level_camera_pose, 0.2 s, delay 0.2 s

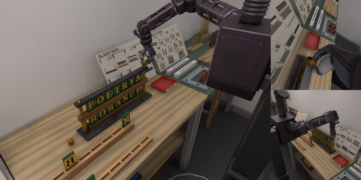R 47 489 974, -37 91 -17, 82 41 39, 20, tips 13 22 104, 20 53 105, 5 56 105, -8 35 48, -18 34 43. Base. Camera 729, -1 58 82, 100 1 0
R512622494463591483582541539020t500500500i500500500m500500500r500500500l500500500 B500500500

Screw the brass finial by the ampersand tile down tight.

R512623493463591482582542540034t500492500i500509500m500508500r500499502l500499502
